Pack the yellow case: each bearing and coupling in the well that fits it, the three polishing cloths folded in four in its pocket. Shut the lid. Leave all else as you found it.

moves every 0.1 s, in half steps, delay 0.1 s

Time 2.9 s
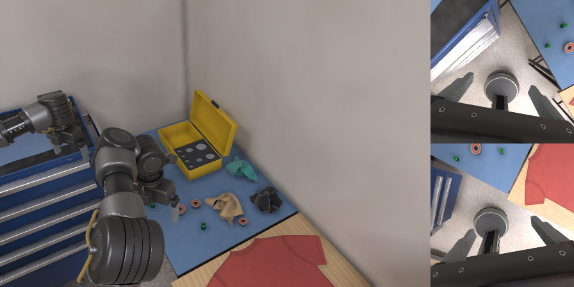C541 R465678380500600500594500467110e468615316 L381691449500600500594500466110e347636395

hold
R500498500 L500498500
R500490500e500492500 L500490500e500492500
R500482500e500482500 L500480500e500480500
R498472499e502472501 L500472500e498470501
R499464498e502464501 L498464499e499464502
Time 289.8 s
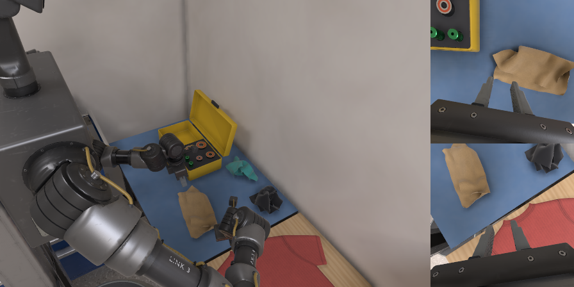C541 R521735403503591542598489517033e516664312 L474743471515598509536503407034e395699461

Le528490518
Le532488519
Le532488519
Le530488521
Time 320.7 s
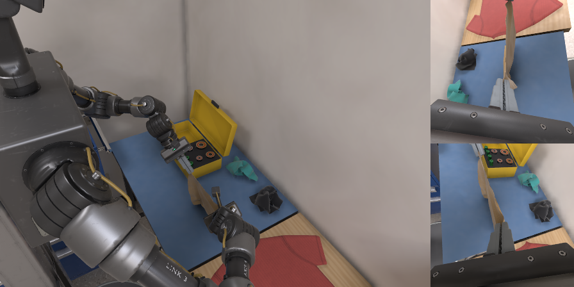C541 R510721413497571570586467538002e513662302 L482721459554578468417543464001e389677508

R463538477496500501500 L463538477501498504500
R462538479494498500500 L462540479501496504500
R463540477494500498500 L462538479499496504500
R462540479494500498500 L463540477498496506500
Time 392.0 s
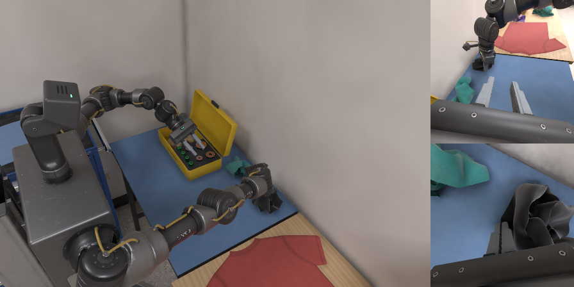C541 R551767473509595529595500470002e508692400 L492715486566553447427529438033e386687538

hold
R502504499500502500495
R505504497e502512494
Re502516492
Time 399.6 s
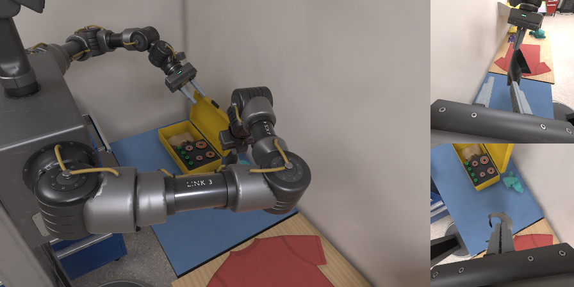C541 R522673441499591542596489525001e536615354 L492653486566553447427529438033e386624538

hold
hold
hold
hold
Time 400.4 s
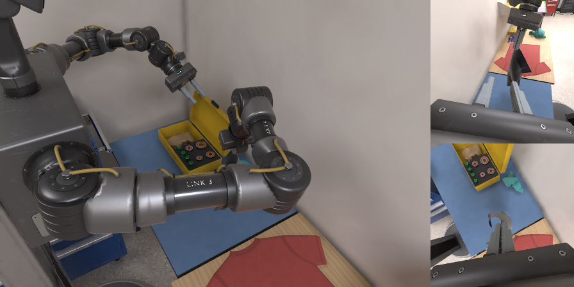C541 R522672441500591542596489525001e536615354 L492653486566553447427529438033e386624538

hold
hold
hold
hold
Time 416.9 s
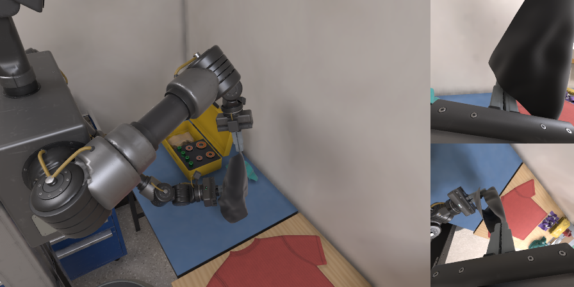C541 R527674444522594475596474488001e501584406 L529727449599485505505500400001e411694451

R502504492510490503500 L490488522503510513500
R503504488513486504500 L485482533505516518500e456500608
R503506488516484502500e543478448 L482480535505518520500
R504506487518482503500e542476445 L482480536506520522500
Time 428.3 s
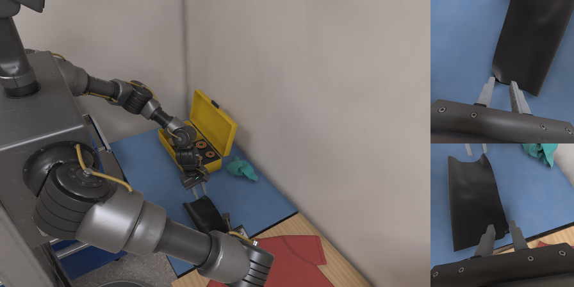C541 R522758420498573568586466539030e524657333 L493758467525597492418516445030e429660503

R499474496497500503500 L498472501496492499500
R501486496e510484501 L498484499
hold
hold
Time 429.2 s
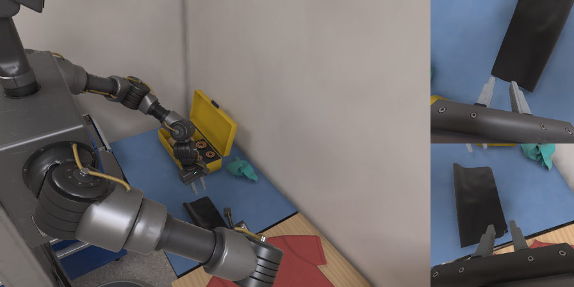C541 R522754420496574567586469540030e526654332 L492753467526596491422516440030e428659505

R484496504495498503500 L488484505484470498500e471500523
R486494506495498503500 L488482505482468497504
R484496504493500502500 L489482503482466497500
R486496505493500502500 L489482503482466497503
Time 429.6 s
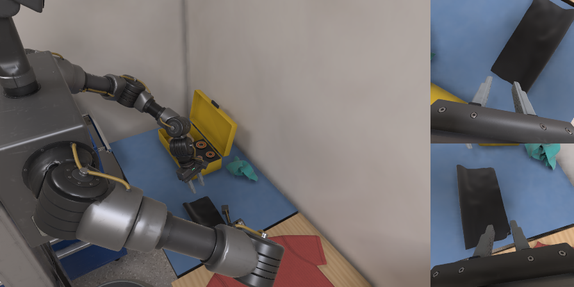C541 R519753421495576564586471541033e527653334 L490750468530594487436510424040e422659509

R486496506495498503500 L488480505483466495500
R486496506495498503504 L488480505481466495504
R484494504493498502500 L488482505480466497500
R484494504493500502505 L488482505482468497504
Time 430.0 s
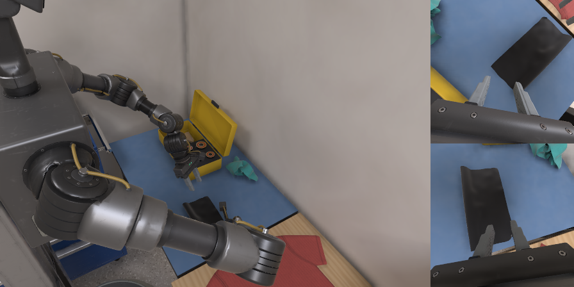C541 R517752422493579561586474543033e527651336 L488746469537591483456501410047e413661513

R486496505493500502500 L488480505482466497500
R486496505495498503500 L488482505482466497503
R486496505495498503500 L488482505482466497500
R486496506495498503503 L488482505482468497504
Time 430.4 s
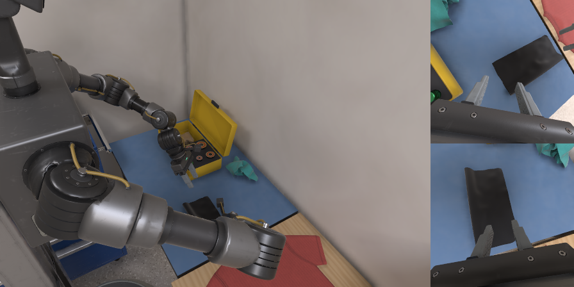C541 R514751422491581557587478545038e528650338 L485742470543588481479489403054e404663516

R486496506493500502500 L490480506483468495500e463502513
R486494505493500502500 L488482507483466495504
R484496504493498502500 L490482508482466497500
R486496506495498503500 L490484508482466497503
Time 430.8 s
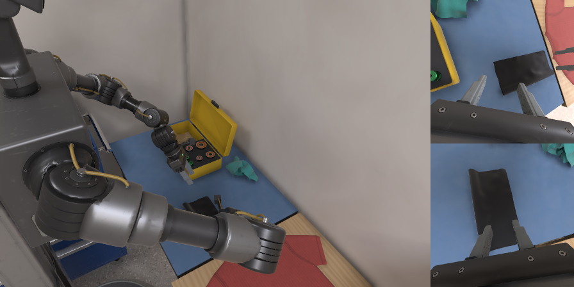C541 R510750424489584553587482546041e528649342 L483738471550584481505475403062e395664518

R486496506495498503500 L490486506481468495500
R486496506495500503504 L488488507481466495504
R486498506493500502500 L487490509482466497500
R486498506493500502505 L487494509480468499503
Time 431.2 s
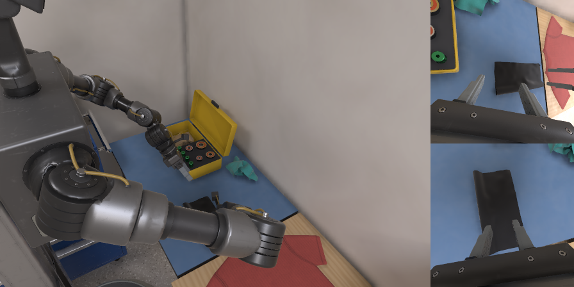C541 R508750425487585551587484548041e528648344 L481736473556581482524464410069e389666518

R483498508493498502500 L490496508477472500500
R480498511494498500500 L490498506472476503504
R479500515494500500500e497492532 L491498504470478504500
R479500515494500500500e495494532 L488502505468480504503
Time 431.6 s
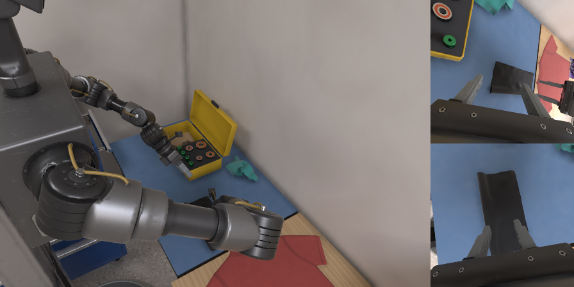C541 R504749427486587547586488549046e528648348 L479735474560578482541451424076e382667518

R477500516494500500500 L491500504468480504500
R479500515494500500503 L489502503468482504504
R479502515494498500500 L491502504467480506500
R481502516494498500500 L490506506467480506504
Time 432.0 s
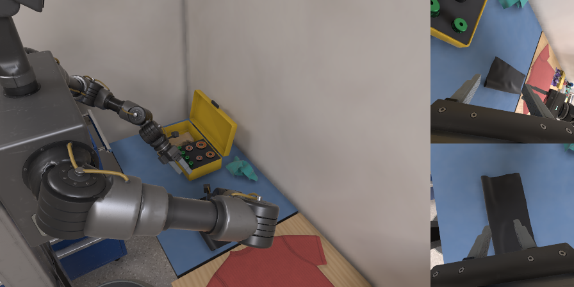C541 R500749430486590542586490549046e527647356 L476735475561574471554435446083e377667518

R479502517494500500500 L492506506468480504500
R479502517492500500500 L490506506468482504503
R479502517492500500500 L490506506468482504500e483500502
R479502517494498500500 L490506506467480506504
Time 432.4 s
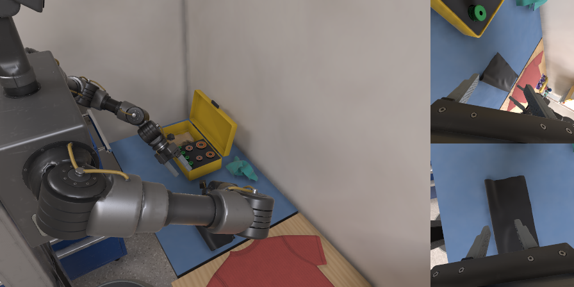C541 R496750433486591538586493550049e525648361 L475736476563569465561428467090e374668518

R479502517494500500503 L490506508467480506500
R479502517494500500500 L490506506468480504503
R479502515494500500500 L492506506468480504500
R479502517494498500500 L490506506467480506504
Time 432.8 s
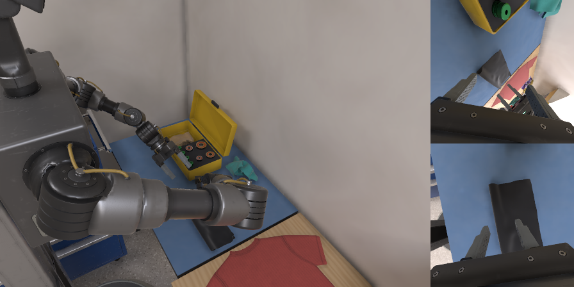C541 R492750436485593534586495551052e522648367 L473737478566562458566425493097e370669517

R479502517494500500500 L492504508468480504500
R479502517494500500500e484496537 L492506508468480504503
R481502516494500500500 L492506506468480504500
R483500516494498498503 L493506504470482504500
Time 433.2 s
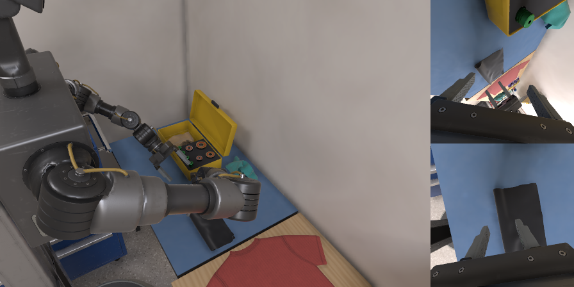C541 R487751440485594530586498551052e519649373 L471738479570554454568429520104e366671515

R482502512494500500500 L494506507474484503500
R487502511 L495504505479488502504
R490500508496500501500 L496502505483490502500
R493500504 L496502501489494501500
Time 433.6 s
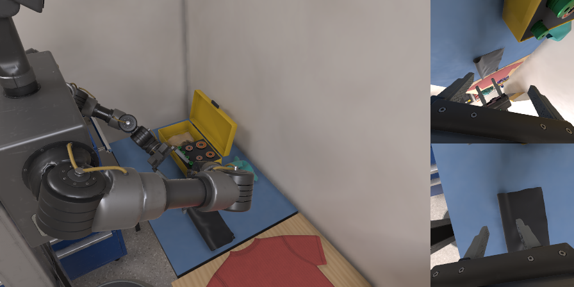C541 R484751443485595526586500551055e516649379 L469739480575547453566436540108e364673512

R497500503 L498500501496496501500
hold
hold
hold
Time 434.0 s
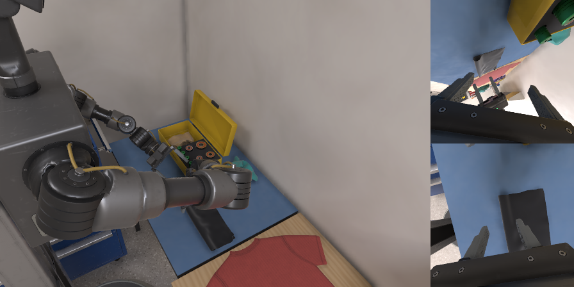C541 R483751443485596525586500552055e515649380 L469740481576545453565439546108e362674511

R497510512
R492522523499502498496
R487532532497504497500
R488536536497504497493
R488538536497504497500 L500500500
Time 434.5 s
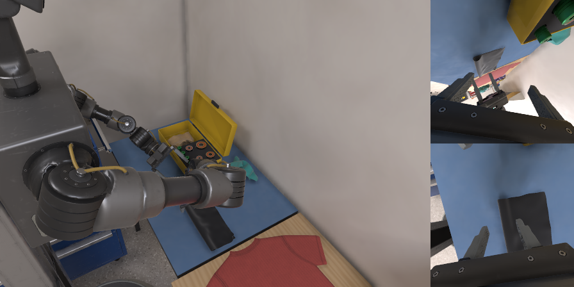C541 R481756448486596524586500550048e508653386 L469740481576545453565439546108e362674511

R489538532
R492536523
R495534511
R498530506
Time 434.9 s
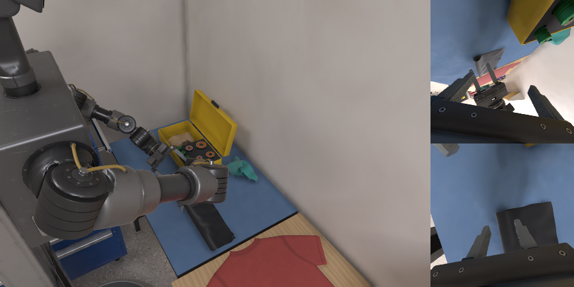C541 R479764454487597523587500549048e499658392 L469740481576545453565439546108e363674511

R499524504500502500495
R501512504
R501504502500500500490
R504504501
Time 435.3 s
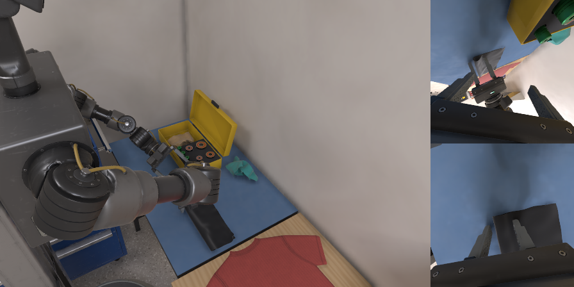C541 R479767455488597523587500548043e496660393 L469740481576545453565439546108e363674511

R504504501499500502495
R505504504
R506504502500500500494
R507504504
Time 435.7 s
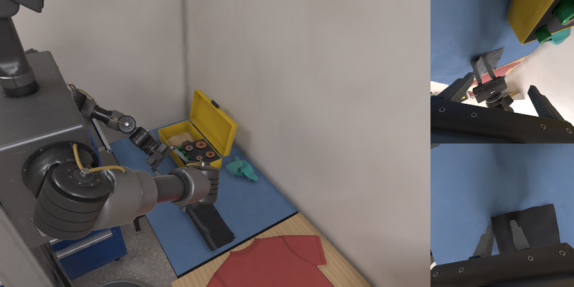C541 R480767456487597523587500549027e496660393 L469740480576545453565439546108e363674511

R506504502500500500495
R508504502
R508504502500500500495
R509504505
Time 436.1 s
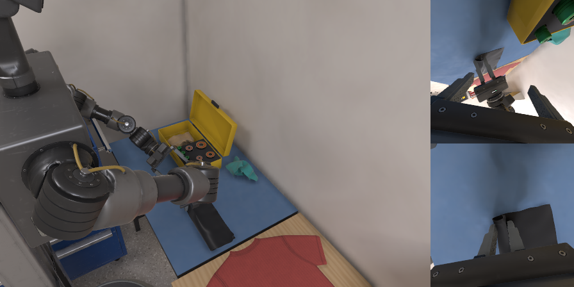C541 R481767456487597523587500549021e495660393 L469740481576545453565439546108e363674511

R508504502500500500494
R507506504
R508506502500500500497
R510504503
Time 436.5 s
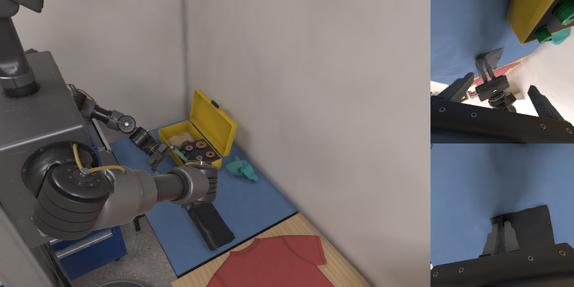C541 R482767457487597523587500549006e494660394 L469740480576545453565439546108e363674511

R512506503498500499495
R511506505
R512506503
R510504503
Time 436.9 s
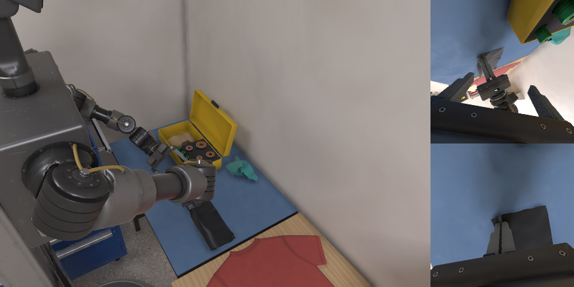C541 R483767457487597522587501549002e493659395 L469740480576545453565439546108e363674511

hold
hold
hold
hold
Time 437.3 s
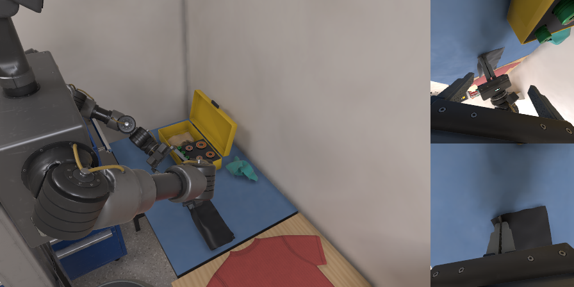C541 R483767458487597522587501549002e493659395 L469740480576545453565439546108e363674511

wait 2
R502502499502500499510
R501496498502500499520
R497492495
R491486493500500500531
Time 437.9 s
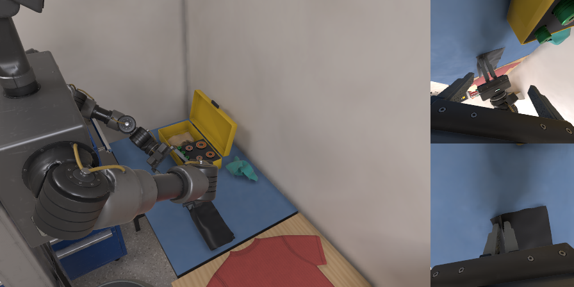C541 R483767457487597523587500549016e494659395 L469740481576545453565439546108e363674511

R489480489
R488478484500500500509
R491482481
R492488483
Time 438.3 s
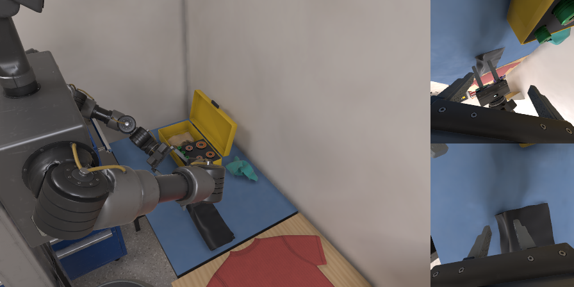C541 R481763455487597523587500549045e499657392 L469740481576545453565439546108e363674511

R496492491
hold
R498500499
hold
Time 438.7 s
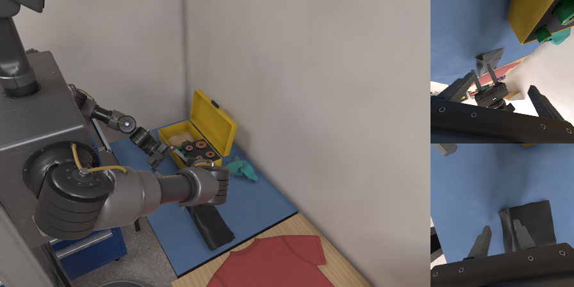C541 R480762453487597523587500549045e502657390 L469740481576545453565439546108e363674511

hold
hold
R501504502495500496500
R500508506490500491497
R499510510487500488500
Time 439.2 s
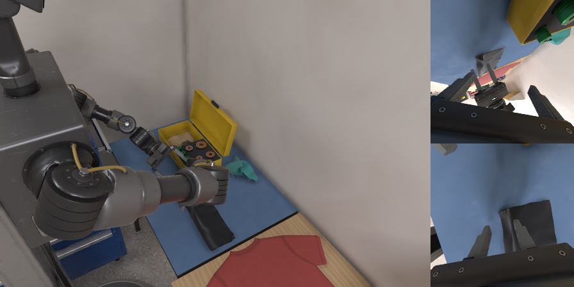C541 R481763453489597521587500549045e499657393 L469740480576545453565439546108e363674511

R501512511483502487500
R502514509485502487500
R500516506488500490500e442514530
R501518502e456520515
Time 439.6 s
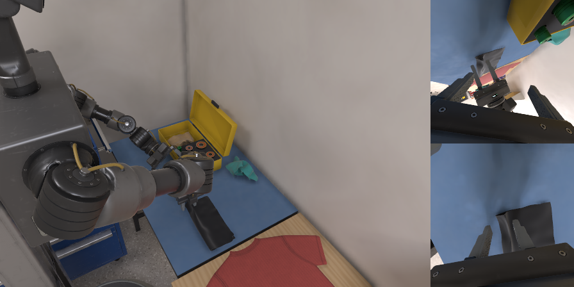C541 R480765455496599512587498549042e490657400 L469740481576545453565439546108e363674511

R500520500499500498495
R504514501
R503506503501500498494
R505504504
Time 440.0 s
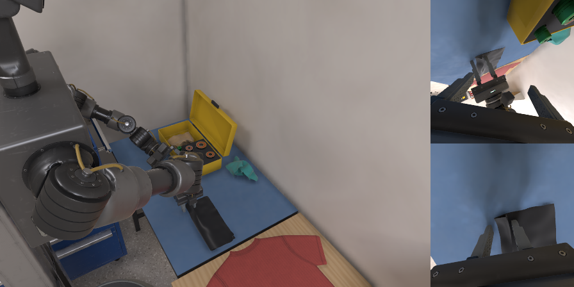C541 R481768456498600509587497549032e483660402 L469740480576545453565439546108e363674511

R505504504501500498495
R507504504
R507504504502500499495
R509504505
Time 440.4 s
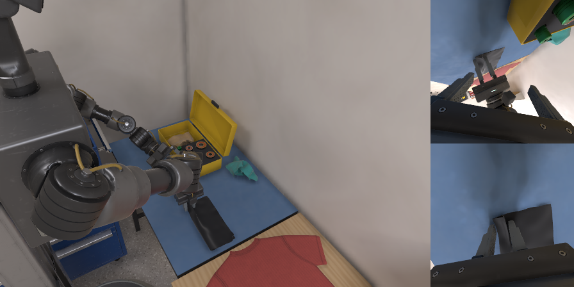C541 R481768456499600509587496549026e483660402 L469740481576545453565439546108e363674511

R509504505502500499500
hold
hold
R508504502503500497494
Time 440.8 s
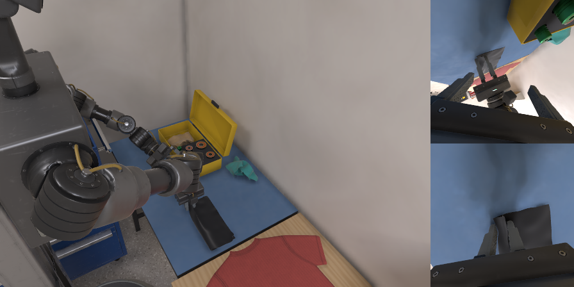C541 R482768457500600510587495549021e483660402 L469740480576545453565439546108e362674511

R511504505503500497490
R511504505
R511504505501500498497
Re495510495
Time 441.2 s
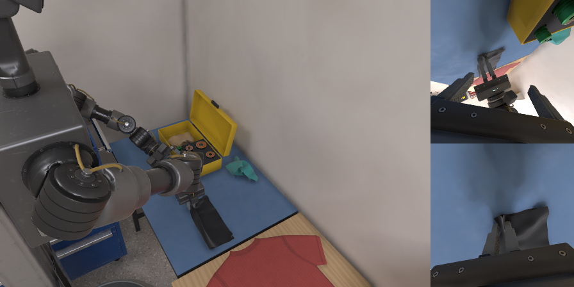C541 R483768458501599511587494549008e482660403 L469740480576545453565439546108e362674511

R504504501501500498503
Re499514489
hold
hold
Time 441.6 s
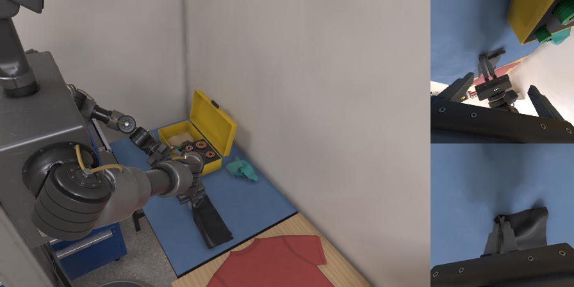C541 R484768458502599511587493549011e482662401 L469740481576545453565439546108e362674511

hold
R500500500500500500500
hold
hold
hold
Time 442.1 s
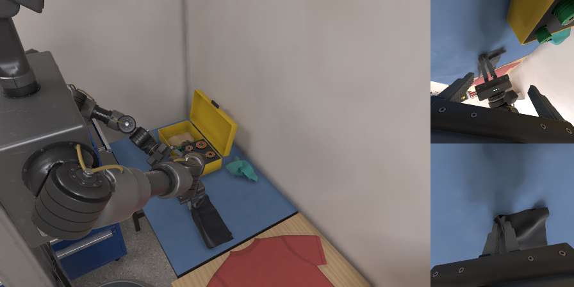C541 R484768458502599510587493549011e482662401 L469740481576545453565439546108e362674511

hold
hold
R502500501500500500496
R504500501
R503500503e495510495
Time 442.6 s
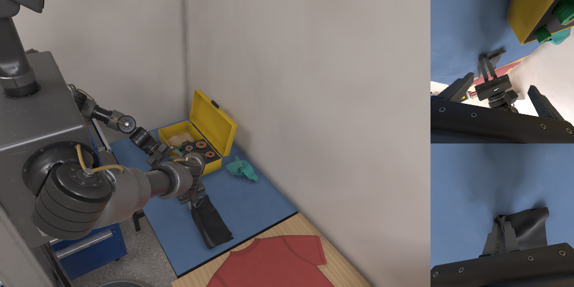C541 R484768458502599510587493549004e482662401 L469740481576545453565439546108e362674511

Re495518488
Re498520483
Re501518482
Re501520480
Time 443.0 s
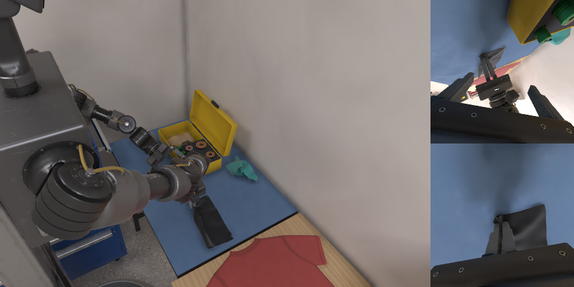C541 R484768458502599510587493549004e481665399 L469740481576545453565439546108e362674511

Re500522479
Re498524477
Re496526476
Re492528475
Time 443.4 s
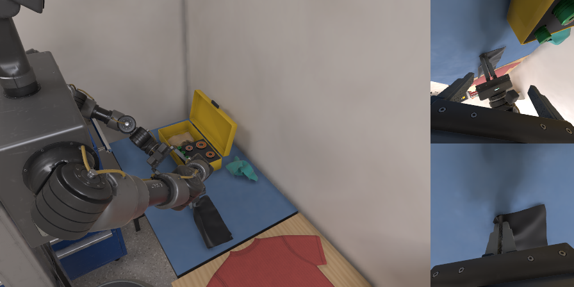C541 R484768458502599510587494549004e481669395 L469740481576545453565439546108e362674511

Re490528475
R500502500500500500495e488526476
R502502501e491516487
Re497504495
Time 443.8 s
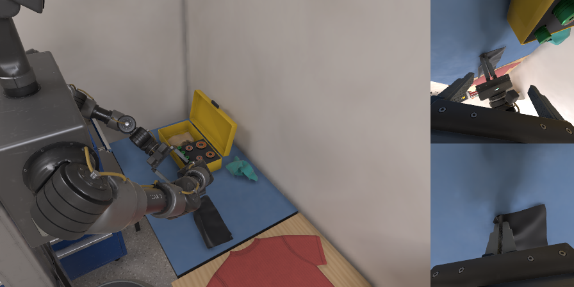C541 R484768458501599510587494549004e479674391 L469740481576545453565439546108e362674511

hold
hold
hold
R502502501
hold
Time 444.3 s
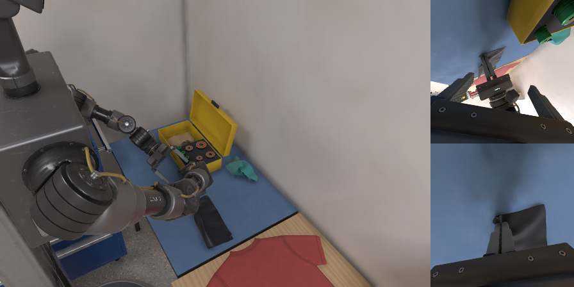C541 R484768458502599510587494549002e479675390 L469740481576545453565439546108e362674511

hold
R504484501503502505500
R504466499506506510500
R507452498508508515500
R507446496510510515500
